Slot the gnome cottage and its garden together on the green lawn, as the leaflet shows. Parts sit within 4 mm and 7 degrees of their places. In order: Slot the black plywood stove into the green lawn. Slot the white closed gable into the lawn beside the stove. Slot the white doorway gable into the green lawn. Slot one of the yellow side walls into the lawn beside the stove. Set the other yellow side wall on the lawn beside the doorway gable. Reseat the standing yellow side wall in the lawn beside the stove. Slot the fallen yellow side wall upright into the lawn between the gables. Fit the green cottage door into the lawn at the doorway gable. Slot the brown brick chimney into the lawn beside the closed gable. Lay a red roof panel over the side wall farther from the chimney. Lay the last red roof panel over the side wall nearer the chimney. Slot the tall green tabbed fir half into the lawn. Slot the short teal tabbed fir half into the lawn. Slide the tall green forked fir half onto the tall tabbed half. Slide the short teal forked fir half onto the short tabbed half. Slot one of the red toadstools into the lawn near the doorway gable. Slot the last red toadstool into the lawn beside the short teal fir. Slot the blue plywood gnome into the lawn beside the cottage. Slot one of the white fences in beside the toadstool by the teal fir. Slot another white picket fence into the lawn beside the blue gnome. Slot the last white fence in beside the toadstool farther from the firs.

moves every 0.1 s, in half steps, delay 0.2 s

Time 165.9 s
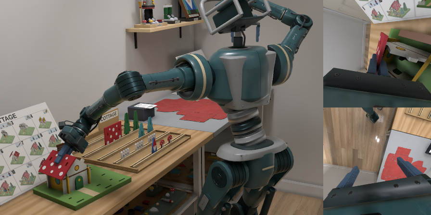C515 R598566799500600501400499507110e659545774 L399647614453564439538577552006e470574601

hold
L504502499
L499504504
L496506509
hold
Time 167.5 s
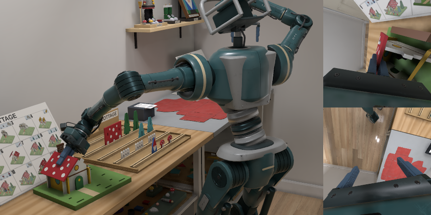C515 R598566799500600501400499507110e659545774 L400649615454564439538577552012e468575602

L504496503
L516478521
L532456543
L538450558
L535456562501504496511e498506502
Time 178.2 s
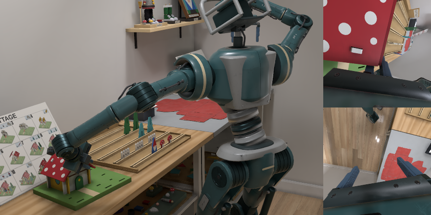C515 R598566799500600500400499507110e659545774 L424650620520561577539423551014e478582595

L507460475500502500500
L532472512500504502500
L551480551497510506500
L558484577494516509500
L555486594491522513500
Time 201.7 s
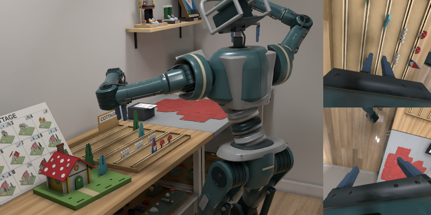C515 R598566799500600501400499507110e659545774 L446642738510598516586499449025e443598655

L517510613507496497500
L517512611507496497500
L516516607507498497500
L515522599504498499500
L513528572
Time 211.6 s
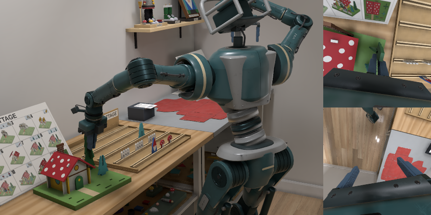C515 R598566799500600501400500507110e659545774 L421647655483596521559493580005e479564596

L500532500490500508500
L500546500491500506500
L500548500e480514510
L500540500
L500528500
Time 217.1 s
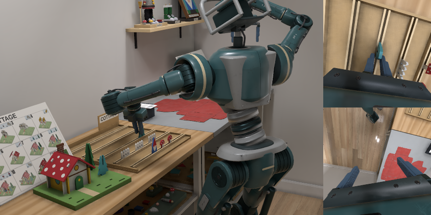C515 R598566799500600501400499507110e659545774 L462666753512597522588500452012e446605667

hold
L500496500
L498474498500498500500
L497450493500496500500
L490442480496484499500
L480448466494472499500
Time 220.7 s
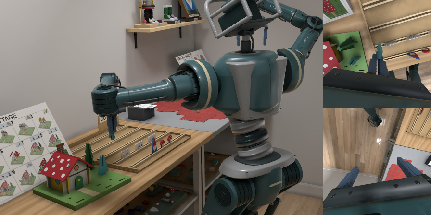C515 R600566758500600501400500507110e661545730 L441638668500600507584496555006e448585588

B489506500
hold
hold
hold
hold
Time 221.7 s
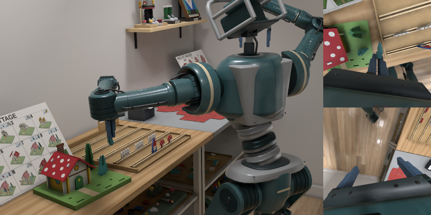C515 R600566748500600500400499507110e661545723 L441638659500600507584496555006e449585581

L478488457494470499500
L478498457494468499500
L480506457494470499500
L486520469494478499500
L491530482496486499500
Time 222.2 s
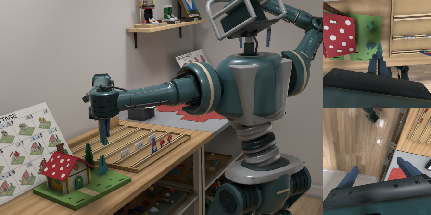C515 R600566748500600500400499507110e661545723 L436635648500600502567499575006e452581574

L497524493
hold
L500500500
hold
hold
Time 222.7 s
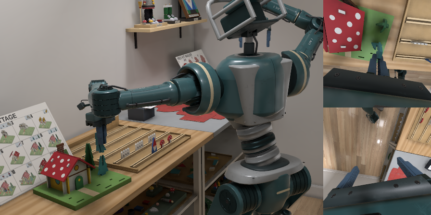C515 R600566748500600501400499507110e661545723 L434640645500600500560500580006e452581573

L500508500502500500500
L500516500
L500516498
hold
L502504498
L505502497
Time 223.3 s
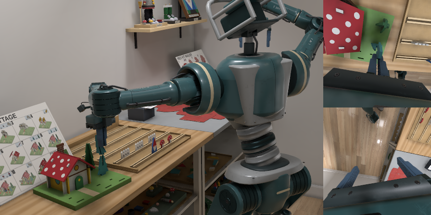C515 R600566748500600501400499507110e661545723 L434642644500600500560500580006e453581572

L505502495
L505500497
L507504497505500505500
L507506497511500514500
L503510494516500521500
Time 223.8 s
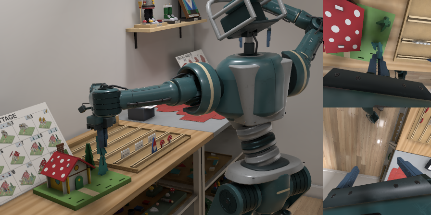C515 R600566748500600500400500507110e661545723 L436643644498600502560500580006e454580571

L503512496518500522500
L502510498511500514500
L502504500505500505500
hold
hold
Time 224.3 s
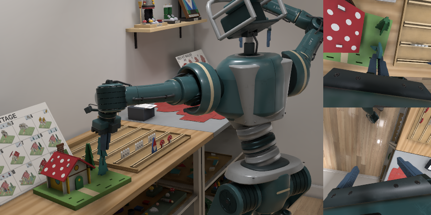C515 R600566748500600501400499507110e661545723 L436645643484598512560500580006e458575565

L502512498513500498500
L502524498525500495500
L504530499531500490500
L502528502527498485500
L500524502519498487500
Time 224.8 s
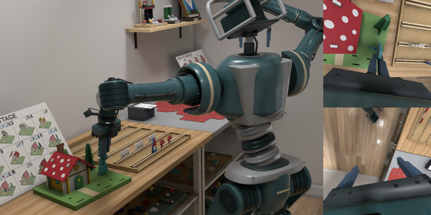C515 R600566748500600501400499507110e661545723 L437648643487596523559489580006e460573562

L500520502512500492500
L500514500507500495500
L500508500
L500504500500500500500
hold
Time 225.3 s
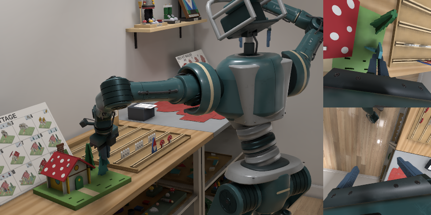C515 R600566748499600501400499507110e661545723 L437653643494593536557473577006e462571559

hold
L500500500
L500496498
L498496498
L497500495
L495502495
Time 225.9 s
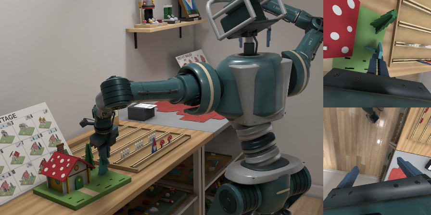C515 R600566748500600500400500507110e661545723 L437653643494593536557474578006e462571559

L495502495
L495500495
L497502495
L500504498493500505500
L502506500486500511500
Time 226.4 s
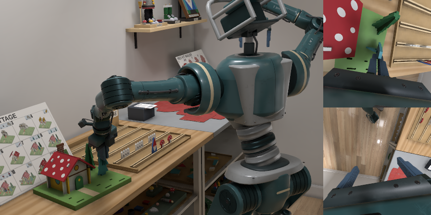C515 R600566748500600501400499507110e661545723 L435653642494593536558474577006e463571559

L503506505479500516500
L503506505479500516500
L502504502486500511500
L500502500
hold
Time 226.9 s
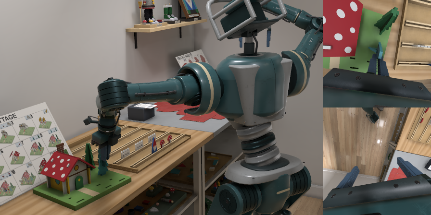C515 R600566748500600501400500507110e661545723 L436655642483596521559492580006e459574563

hold
L500510500493500505500
L500520500488500508500
L502530502493500507500
L500532500
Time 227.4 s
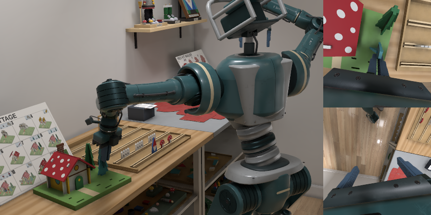C515 R600566748500600501400499507110e661545723 L436657642480597517560498580006e458575565

L500528498
L500518500
L500512500
L500506500500500500510
L500504500500500500508
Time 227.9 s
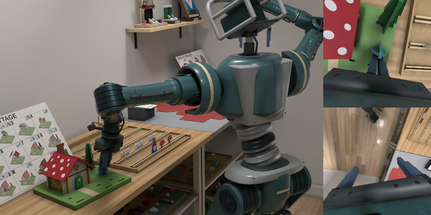C515 R600566748500600501400499507110e661545723 L436663642479596516560500580006e456577567

hold
hold
L502494500
L507468495
L514440492
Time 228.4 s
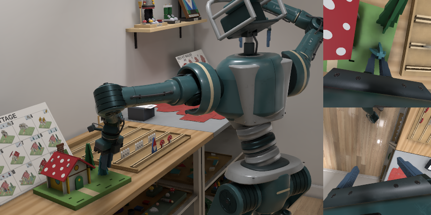C515 R600566748500600501400499507110e661545723 L436663642479596516560500580014e456577567

L520432500500502500500
L527444518500506500511
L540460544502516500500
L552472569504528501500
L556480578506536501500
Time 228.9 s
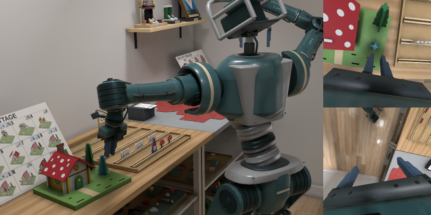C515 R600566748500600501400500507110e661545723 L442649646480596518564499577025e458575565

L554486580506538501500
L552490577508538502500
L552494579508540502500
L550494577508540502500
L552496579506540501500e475534566
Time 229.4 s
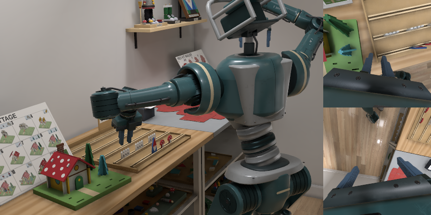C515 R600566748500600501400500507110e661545723 L455646664485595528584497554025e452583574

L550500577506538501500
L550500577508538502500
L552504577508540500500
L552502577508540502500
L552506577508538502500
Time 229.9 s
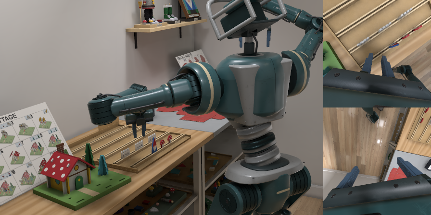C515 R600566748500600501400499507110e661545723 L470646687498593537598495518025e445594596

L552508577508540502500
L551512575508540502500
L551514575508540502500
L551518573506538501500
L549522573506538501500
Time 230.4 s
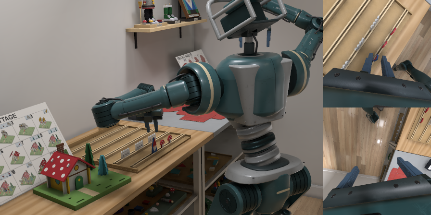C515 R600566748500600501400500507110e661545723 L483648707511590542598497481025e446603616

L551532575508538502500
L549540573508534502500e527522570
L538548558504522501500e526522556
L525546541502510500500e523520541
L512532521
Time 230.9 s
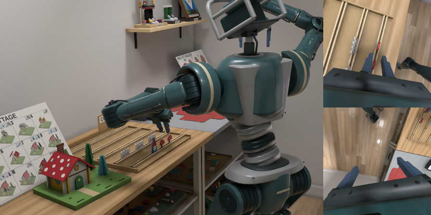C515 R600566748500600501400500507110e661545723 L495657725522589541588499453025e453609635

hold
hold
hold
L503514505
L506528511
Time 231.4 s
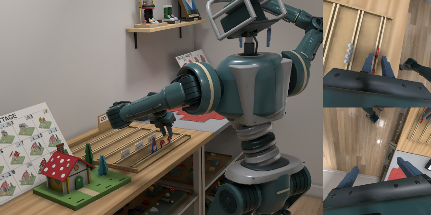C515 R600566748500600501400499507110e661545723 L496661728523588541588499452025e454611637

L508532512
L506524511
L504516509
L503512505
L502508502
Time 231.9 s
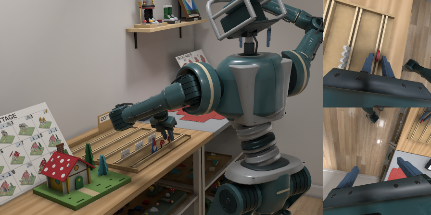C515 R600566748500600501400499507110e661545723 L498668731523588541588499452025e457614640

hold
hold
L500500500500500500475
hold
hold
hold
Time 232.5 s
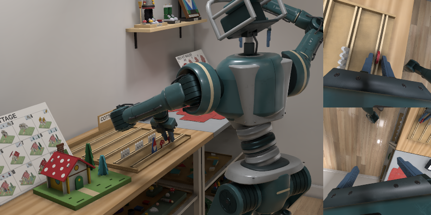C515 R600566748500600501400499507110e661545723 L498669731523588541588499452020e457614640

hold
hold
L500496498
L501478496
L500458490
L501458464
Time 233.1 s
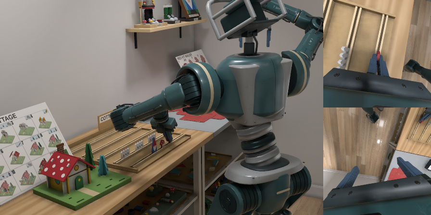C515 R600566748500600501400499507110e661545723 L498668731523588541588499452005e457613640

L501466433
L490478406502502500500
L482484395
L470488392502504502500
L459490394
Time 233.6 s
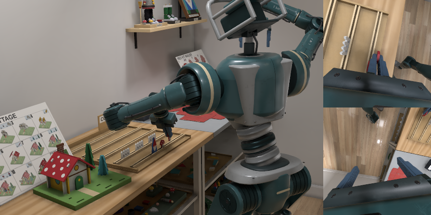C515 R600566748499600500400499507110e661545723 L497659716522588542587501452005e449609624

L449490396502504502500
L445492398502504502500
L442494401
L439494403502502502500
L439496407501504504500
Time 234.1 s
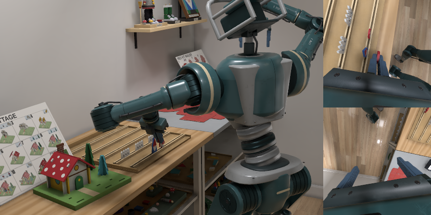C515 R600566748499600500400499507110e661545723 L485656688521588543586504449005e447597593

L437496404
L437498404502504502500
L436498402502504502500
L437498404e551438428
L437500404501502504500e553446437
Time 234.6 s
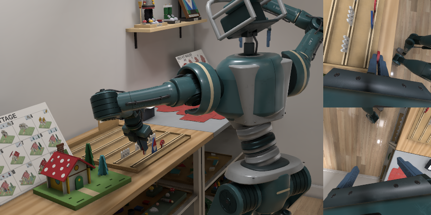C515 R600566748499600500400499507110e661545723 L471655665520588543585506447005e453582572

L435500404501504504500
L437502404502504502500
L437502404502504502500
L437502406501504504500
L435502404501504504500
